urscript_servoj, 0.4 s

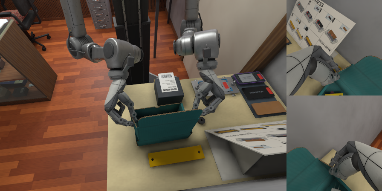R joints 11 12 -36 112 -23 -83 123, 610 -121 967, 59 45 -67, 45 -87 -19, 0, tips 17 42 135, 25 57 135, 7 57 136, -11 46 61. L joints 11 7 -25 112 -7 -74 102, 628 110 966, 43 -64 -63, -64 -71 29, 0, tips 17 -40 134, 26 -55 135, 7 -57 134, -11 -46 60. Torso joints 850. Base. Camera 810 -116 1423, -54 10 -84, 22 98 -2
servoj([0.2006, 0.2014, -0.6313, 1.9520, -0.4029, -1.4427, 2.1398]) # right
rq_move(255) # right
set_thumb([0.017, 0.042, 0.135]) # right
set_index([0.025, 0.057, 0.135]) # right
set_middle([0.007, 0.057, 0.136]) # right
set_ring([-0.011, 0.046, 0.061]) # right
servoj([0.1909, 0.1293, -0.4366, 1.9549, -0.1240, -1.2996, 1.7884]) # left
rq_move(255) # left
set_thumb([0.017, -0.040, 0.134]) # left
set_index([0.026, -0.055, 0.135]) # left
set_middle([0.007, -0.057, 0.134]) # left
set_ring([-0.011, -0.046, 0.060]) # left
set_torso([0.850])
set_base([0.000, 0.000, 0.0000])

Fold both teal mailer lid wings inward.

servoj([0.2631, 0.1905, -0.7137, 1.9249, -0.3583, -1.6192, 2.4623]) # right
set_thumb([0.018, 0.057, 0.129]) # right
set_index([0.024, 0.054, 0.134]) # right
set_middle([0.006, 0.048, 0.131]) # right
set_ring([-0.011, 0.046, 0.060]) # right
servoj([0.1890, 0.1233, -0.4807, 1.9595, -0.0978, -1.3642, 2.0737]) # left
set_thumb([0.018, -0.055, 0.129]) # left
set_index([0.024, -0.050, 0.133]) # left
set_middle([0.006, -0.053, 0.132]) # left
